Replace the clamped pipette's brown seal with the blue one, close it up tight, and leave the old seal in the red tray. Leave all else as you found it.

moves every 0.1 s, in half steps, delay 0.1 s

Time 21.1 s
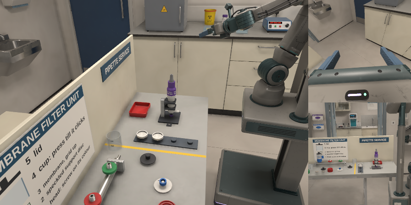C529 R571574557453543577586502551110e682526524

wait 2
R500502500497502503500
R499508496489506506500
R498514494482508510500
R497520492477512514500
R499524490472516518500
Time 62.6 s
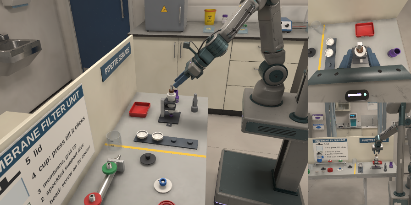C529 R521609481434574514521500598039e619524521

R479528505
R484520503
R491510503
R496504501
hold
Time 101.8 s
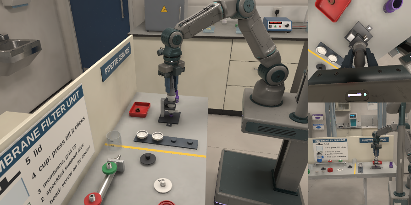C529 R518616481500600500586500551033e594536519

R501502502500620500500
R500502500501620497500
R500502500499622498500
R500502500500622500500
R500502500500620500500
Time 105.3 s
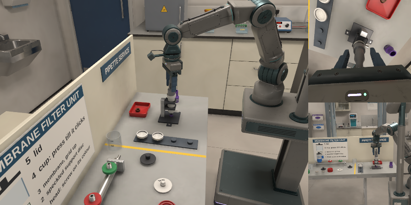C529 R518612481500600500474500597056e603537491

R500404506498498507500
R503400514494496515500
R511418532492496520500
R516450552492496520500
R520496569491494522500
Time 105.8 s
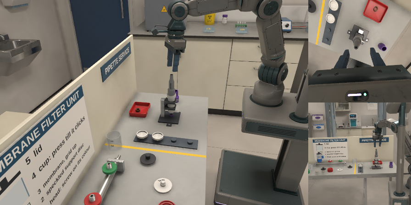C529 R519590486490599496472501596056e610531497

R525530580488492527500
R527556584488490532500
R525568578488490534500
R520576571488492534500
R521576567486492532500
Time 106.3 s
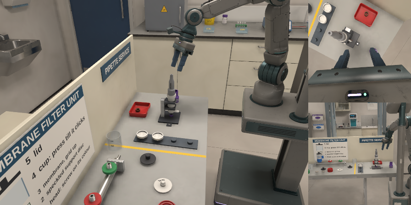C529 R525601504466593485464502593056e627522514

R520574563487492530500
R518572557490492527500
R518572553493494523500
R518572553492494520500
R516564547495496516500
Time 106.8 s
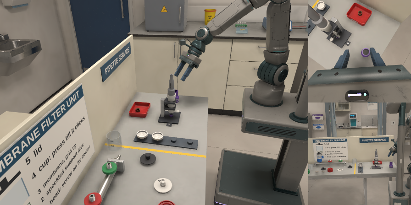C529 R530619519446580475459501591056e632521521

R508548535496498512500e463508491
R506530519498498507500
R501512508
hold
hold
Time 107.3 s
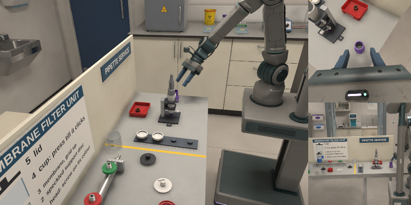C529 R532628525441575472457500590056e625522520

hold
hold
hold
R494512496500500500497
R486524490
R478540484500500500497
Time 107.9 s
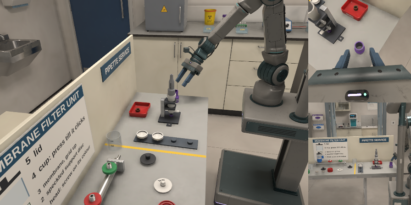C529 R531629525441575472457500590053e624523520

R473546484500500500495
R476542485
R478534486
R482524491
R485520494
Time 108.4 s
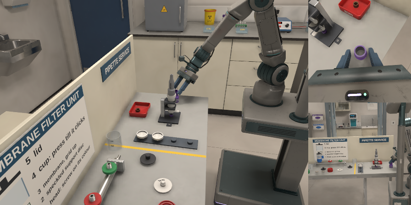C529 R525639521441576472457500590048e612527515

R492512496
hold
R500498500
hold
R500500500500500500460
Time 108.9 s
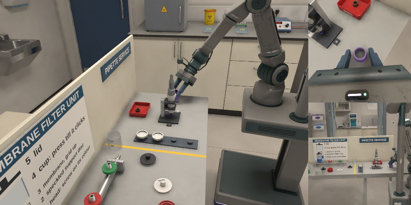C529 R523641521441576472457500590048e608529514

R500500500500500500460
R500500500500500500461
hold
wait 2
R500482500500498500500
R499460498
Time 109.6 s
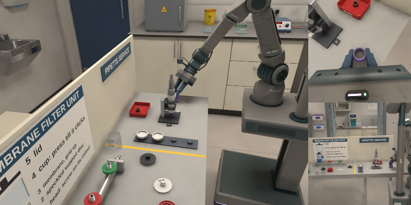C529 R523641521441576472457500590030e608529514

R498430488500496500500
R497412478500494500500
R494400464500490500500
R491396456501488502500
R491396448500486500500
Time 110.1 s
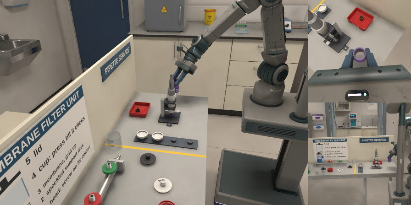C529 R523621515443576468452500588030e622523518

R492400446500486500500
R491402442500486500500
R491404437498484501500
R490406434498484501500
R489410432500486500500
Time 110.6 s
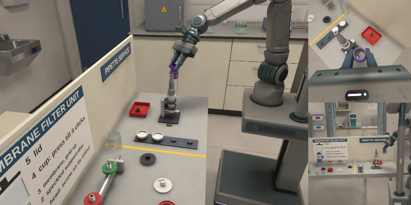C529 R520596501447575461441500581030e633521520

R487414426500486500500
R487422426500488500500
R489446430498490501500
R492472439500494500500
R495504460500496500500
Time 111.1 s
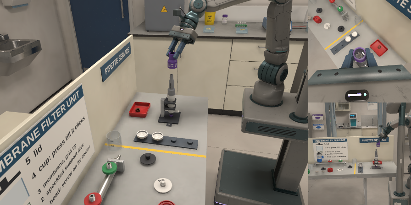C529 R517578484451575456433500574030e632521518

R497522480500496500500
R499522496
hold
R500502500
hold
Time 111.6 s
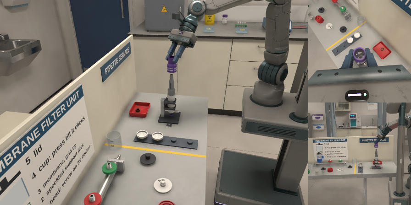C529 R517581480452575455432500573030e630522516

hold
R500518500
R501538502
R501562502
R501572502
R500572500e481506481
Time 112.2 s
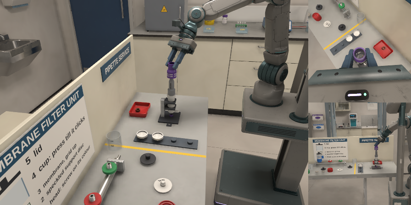C529 R517590480452576455432500573030e629522515

R500566500
R500556500
R499548503
R501542502
R502540499
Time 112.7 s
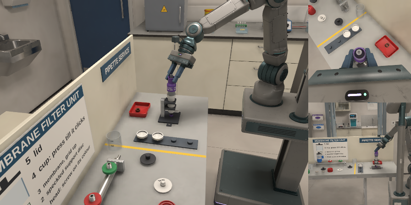C529 R516605480452575455432500573030e624523512

R501538502
R500534500
R502528499
hold
hold
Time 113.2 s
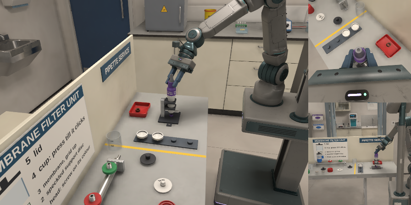C529 R516609480451574454432500573030e621524511

R502520499
R502510499
R502502499
R503496501
R503494501
hold
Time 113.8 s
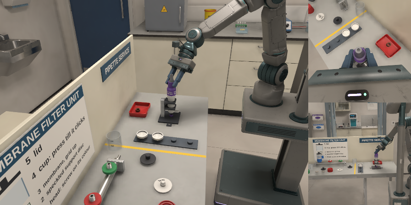C529 R516609480451575455432500573030e622524512

hold
R503494501501500497530
hold
hold
hold
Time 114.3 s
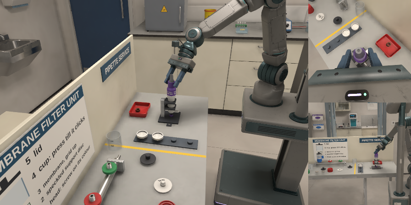C529 R516608480452575455432500573060e622524512

R500500500
R506490506
R513474514500500500507
R525456523
R532442531500500500506
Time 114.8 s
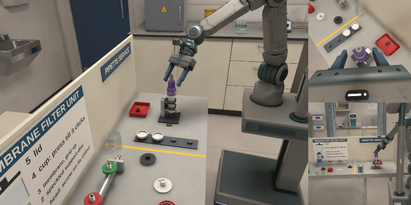C529 R518606481452576455432500573067e624523513

R538436536
R538432538500500500505
R538434536
R533438533
R524454528
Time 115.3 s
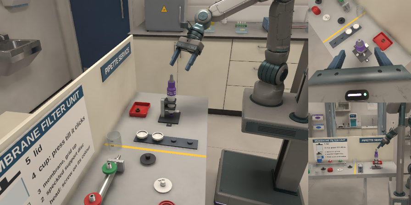C529 R527590489452575455432500573078e638520523

R517468518
R510484509
hold
hold
hold
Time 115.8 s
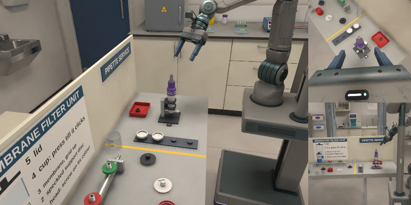C529 R531583494452575455432500573078e644520527

hold
hold
hold
hold
hold
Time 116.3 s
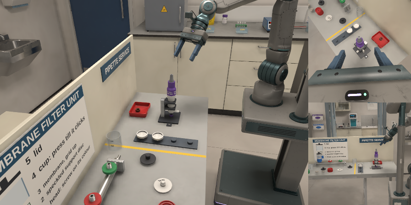C529 R531583493452576455432500573078e644520527

hold
hold
hold
hold
hold
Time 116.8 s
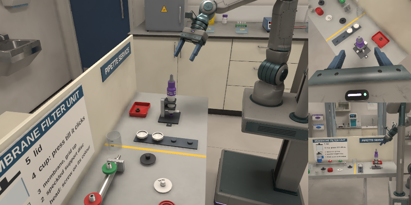C529 R531583493452576455432500573078e644520527

done
